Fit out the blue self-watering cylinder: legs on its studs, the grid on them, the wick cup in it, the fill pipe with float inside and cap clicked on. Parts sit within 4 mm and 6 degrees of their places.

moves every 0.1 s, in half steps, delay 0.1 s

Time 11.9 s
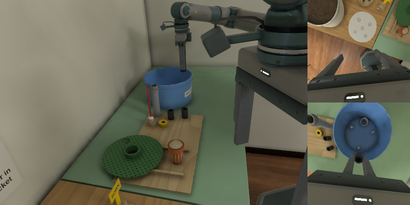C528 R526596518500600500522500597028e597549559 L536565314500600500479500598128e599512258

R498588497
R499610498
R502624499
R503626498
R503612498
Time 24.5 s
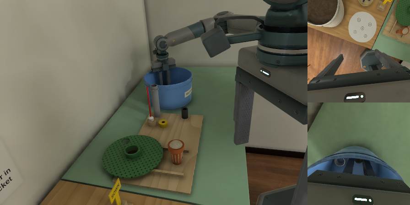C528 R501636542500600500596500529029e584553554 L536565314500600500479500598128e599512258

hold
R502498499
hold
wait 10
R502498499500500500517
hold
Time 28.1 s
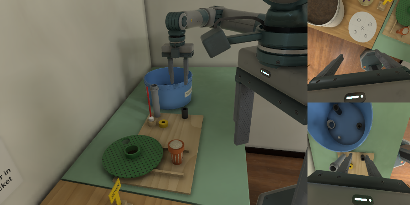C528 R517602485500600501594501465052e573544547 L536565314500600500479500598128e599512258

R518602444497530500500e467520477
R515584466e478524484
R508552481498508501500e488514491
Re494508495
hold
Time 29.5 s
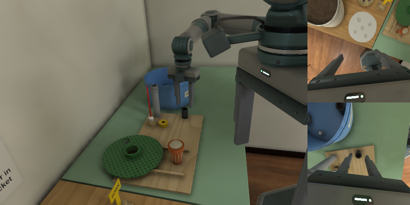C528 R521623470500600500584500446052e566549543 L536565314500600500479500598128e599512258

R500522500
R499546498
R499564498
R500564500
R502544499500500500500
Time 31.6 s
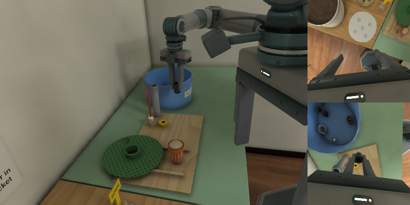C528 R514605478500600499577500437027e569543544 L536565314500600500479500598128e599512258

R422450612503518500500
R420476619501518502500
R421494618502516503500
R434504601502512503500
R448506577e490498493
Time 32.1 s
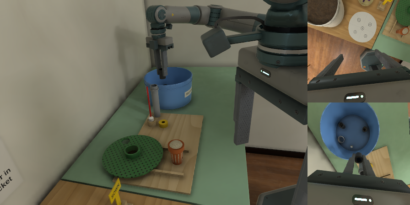C528 R498595502501600499569499427027e570542545 L536565314500600500479500598128e599512258

R470504546
R484500522
hold
hold
hold
hold
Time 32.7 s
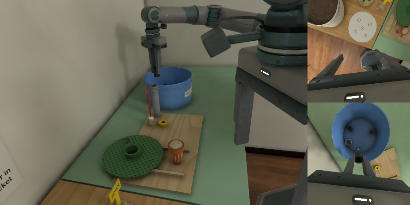C528 R492596510500600500567500426027e569542544 L536565314500600500479500598128e599512258

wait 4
R499522496
R497550492
R497586492
R498608497500500500500
R502622499
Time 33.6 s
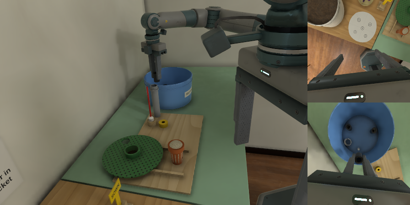C528 R491605509500600500567500426027e569544544 L536565314500600500479500598128e599512258

R503624500
R503612500e492530496
R502592499e495522496
R502568499
R503552498
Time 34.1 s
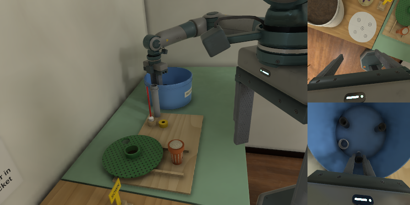C528 R491626509500600500567500426027e568551544 L536565314500600500479500598128e599512258

R503540498
R502534499
R502522499
hold
hold
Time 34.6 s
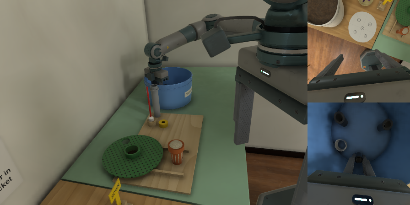C528 R491636509500600500567500426027e568553544 L536565314500600500479500598128e599512258

hold
hold
R502498499
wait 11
R502498499500500500519
hold
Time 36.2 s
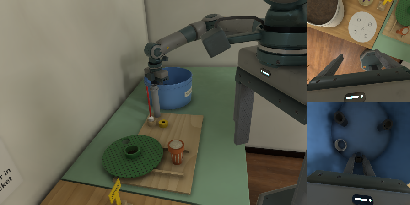C528 R491636509500600500567500426030e568553544 L536565314500600500479500598128e599512258

hold
hold
R502494499
R502472499
R502444499
R502406499
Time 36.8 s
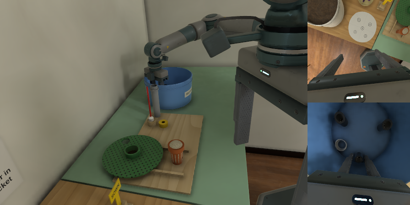C528 R491634509500600500567500426046e568553544 L536565314500600500479500598128e599512258

R504378499
R503364498
R499362496500502500500
R479374483502504499500e469456473
R456388466502506499500
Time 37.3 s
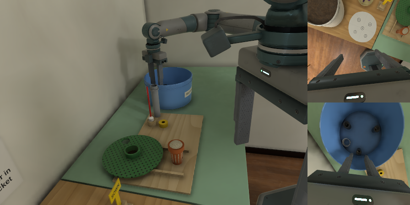C528 R491610509499600500567500426046e569548545 L536565314500600500479500598128e599512258

R432408441502508499500
R417428420502508499500
R412452401500508500500
R414470387500508500534
R424488377501510502500
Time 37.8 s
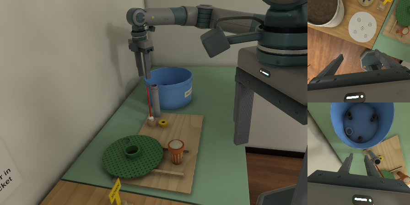C528 R476595496501600500563499422046e555539532 L536565314500600500479500598128e599512258

R432500371501510502500
R444512364501510502500
R455522361500510503500e436498396
R469532360500510503500
R479538360500510503500
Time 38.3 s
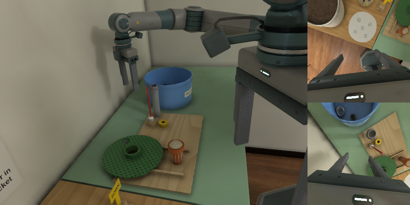C528 R463597470501600500557500418080e539538511 L536565314500600500479500598128e599512258

R492542360498508501500
R499546360498508501500
R509552363500508500500
R514556363500510500500
R519560367500510500500
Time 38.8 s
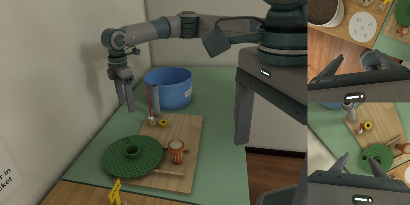C528 R461606442501600500552500415080e531540494 L536565314500600500479500598128e599512258

R523562369498510501500
R525564375498508501500
R524564383498508501500
R517554404
R511542429
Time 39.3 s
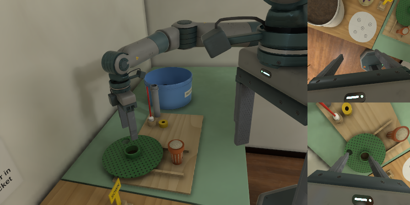C528 R465619417501600500547500412080e526546479 L536565314500600500479500598128e599512258

R504524456
R503512480
hold
hold
hold
hold
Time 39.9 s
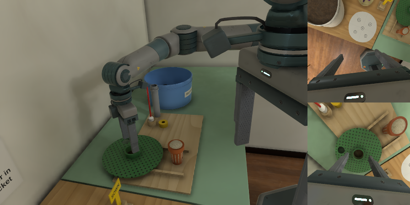C528 R466623409500600500546500411080e524550472 L536565314500600500479500598128e599512258

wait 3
R502522503
R501544504
R501560504
R502558503
R504540502
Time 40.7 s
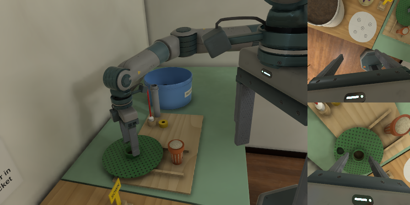C528 R466629410500600500546500411080e524553472 L536565314500600500479500598128e599512258

R503522500
hold
R501500502501500502460
R501498502501500502460
R501498502500500500460
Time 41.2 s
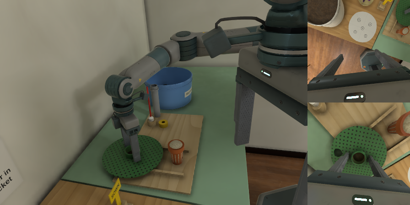C528 R466634410500600500546500411080e524556471 L536565314500600500479500598128e599512258

R501498502500500500460
R501492502500500500490
R503468500500500500490
R501438502500500500490
R501400502e503446500
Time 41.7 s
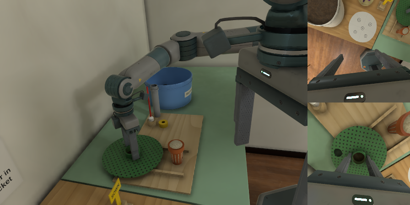C528 R466633410500600500546500411057e524555471 L536565314500600500479500598128e599512258

R504374505500496500500e503430498
R504358512500488500500
R505356524500480500500
R506360541500476500500
R509368558500476500500
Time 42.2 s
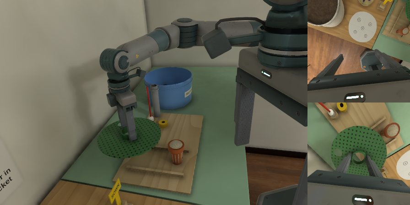C528 R466611411500600500550500414057e525542473 L536565314500600500479500598128e599512258

R515382582500476500500
R521396600500476500500
R529416614500474500500
R535432625500474500500
R539450631502474499500
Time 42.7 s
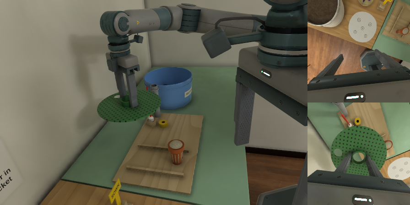C528 R468589424500600500563500422057e530531486 L536565314500600500479500598128e599512258

R543462636500476497500
R544474637500476497500
R547484638499476498500
R550494638500474500500e558510606
R551500637500474500500
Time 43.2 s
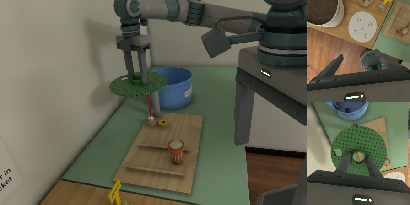C528 R476581451500600500576500435057e540530509 L536565314500600500479500598128e599512258

R553506636502474499500
R555512634502474499500
R555518632502476499500
R555522632502476499500
R557526630500476500500
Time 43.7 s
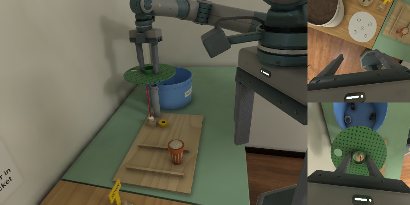C528 R487582481500600500587500451057e554534530 L536565314500600500479500598128e599512258

R558530629500474500500
R560536628500474500500
R557540625502474499500
R555546619502476499500
R550550608502478499500
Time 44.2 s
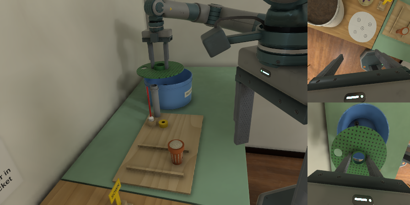C528 R498589507499600500595500467057e571542546 L536565314500600500479500598128e599512258

R540546583500484500500
R528536557
R517522529
R510512513
hold
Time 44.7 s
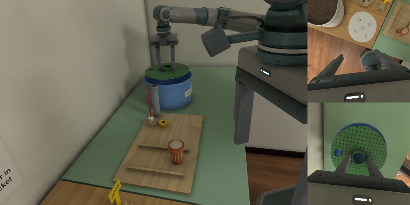C528 R505598522500600500597500477057e583547553 L536565314500600500479500598128e599512258

R504500502
hold
hold
hold
hold
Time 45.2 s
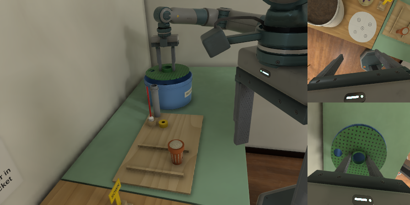C528 R505599524500600500597500477057e584548553 L536565314500600500479500598128e599512258

hold
hold
R502494496
hold
hold
R502496496
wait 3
R504520499
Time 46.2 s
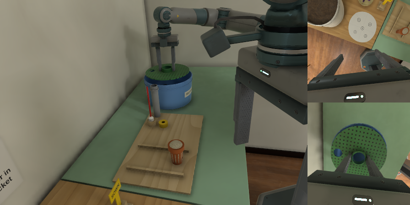C528 R505599523500600500597500477057e584548553 L536565314500600500479500598128e599512258

R506546498500498500500
R506570498
R503578498
R503580498500500500500
R503580498e499510498
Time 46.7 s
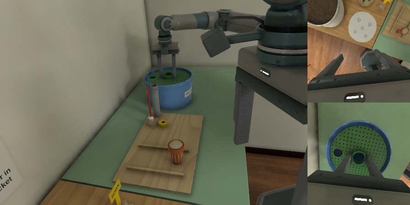C528 R506610523500600500598500478057e585550554 L536565314500600500479500598128e599512258

R503574498e498508497
R503568500e496506498
R502554499
R502542499
R502524499
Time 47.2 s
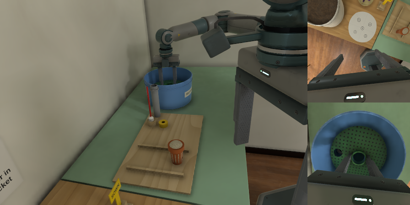C528 R506625523500600500598500478057e585552554 L536565314500600500479500598128e599512258

R503510500
hold
hold
hold
R502496499
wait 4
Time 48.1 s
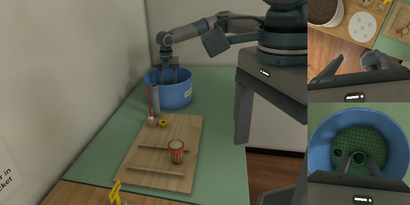C528 R506627523500600500598500478057e585552554 L536565314500600500479500598128e599512258

hold
hold
hold
R502498499500500500517
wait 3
R503490498
R503466498
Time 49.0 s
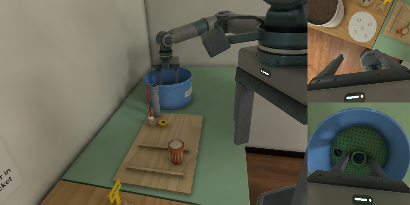C528 R506627523500600500598500478074e585552554 L536565314500600500479500598128e599512258

R504436495
R509402483
R515384463500498500500
R521384431
R527400404502496499500
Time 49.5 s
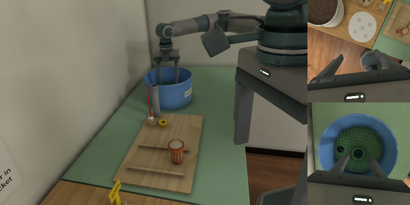C528 R506615521500600500598500478074e585550554 L536565314500600500479500598128e599512258

R528426378
R528450365502496499504e446472468
R524470356
R521482353
R518492348499498498500
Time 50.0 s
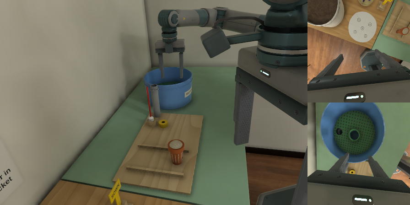C528 R511600498500600501598501480078e577546550 L536565314500600500479500598128e599512258

R513500349
R510506349497496500500e413478428
R506510350
R502512350
R499516350498496501500
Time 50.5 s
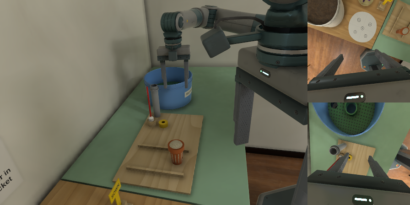C528 R513600468500600501598500482078e561541538 L536565314500600500479500598128e599512258

R496518350
R493520349e411494387
R490522352499498498500e415494379
R487524351e421494374
R486526353498496501500
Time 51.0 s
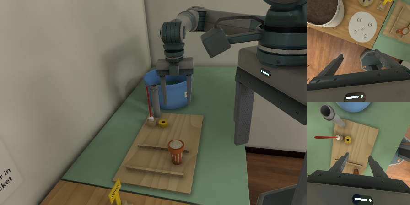C528 R511604439500600501599500484078e543539517 L536565314500600500479500598128e599512258

R484528354
R485530358498496501500
R485530368
R489526393
R495520424
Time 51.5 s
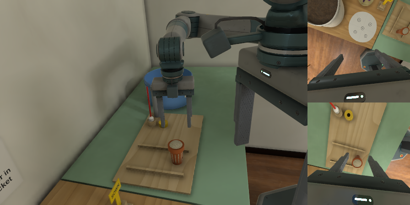C528 R508609412501600501599500485078e530540491 L536565314500600500479500598128e599512258

R497512457
hold
hold
hold
hold
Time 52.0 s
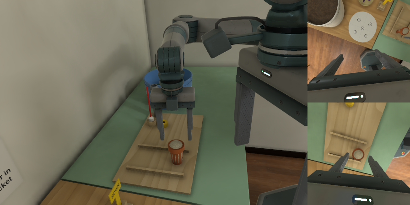C528 R506613400501600500599499486078e527542482 L536565314500600500479500598128e599512258

hold
hold
R502498503
hold
R501498504
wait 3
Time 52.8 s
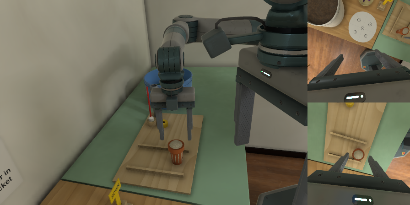C528 R506613400500600500599500486078e527542482 L536565314500600500479500598128e599512258

R503502500
R501520502
R500540500
R500554500
R500552500
R501538502
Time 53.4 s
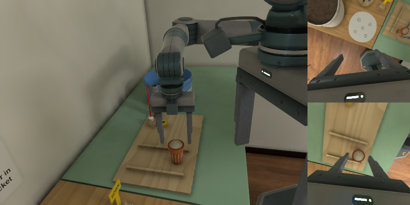C528 R506618400501600500599500486078e527545482 L536565314500600500479500598128e599512258

hold
hold
R501500502498500501460
R501498502498500501460
R501498502500500500460
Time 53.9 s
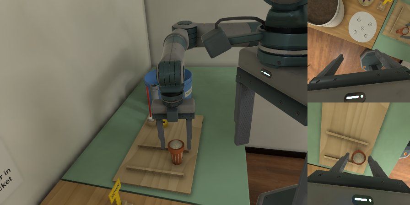C528 R506623400500600500599500486061e526548482 L536565314500600500479500598128e599512258

R501498502500500500490
R501494502500498500490
R502470506500496500490e502478503
R502442513500492500500
R505416539500486500500
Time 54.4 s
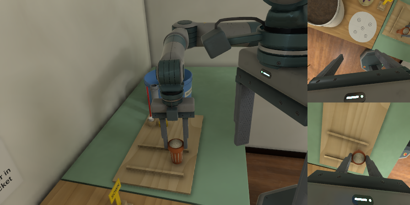C528 R506621400500600500599500487054e526547483 L536565314500600500479500598128e599512258

R508402567500480500500
R508406597500476500500
R507416615500474500500
R507430628502472499500
R506440634502472499500
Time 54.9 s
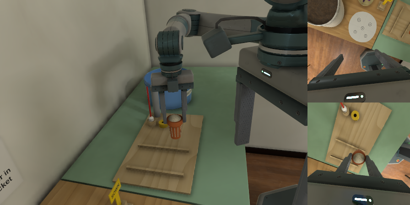C528 R507604416500600499600500502054e531538495 L536565314500600500479500598128e599512258

R506448636502472499500e557490608
R504452638502472499500e562490604
R504454640502472499500
R504460640502472499500
R502462642500474500500
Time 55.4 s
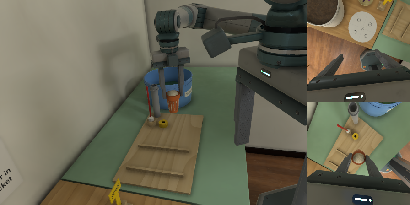C528 R507594443500600499598500521054e543536517 L536565314500600500479500598128e599512258

R501466643500474500500
R501468643501474502500
R501470643503472500500e568510569
R501472643503472500500e570508565
R501474643502472499500e566508558
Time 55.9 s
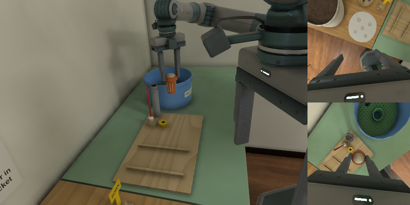C528 R507588469500600499593501537054e559538535 L536565314500600500479500598128e599512258

R499480644502472499500
R499484644502472499500
R499488644501472502500
R498494642501474502500
R498504640501474502500
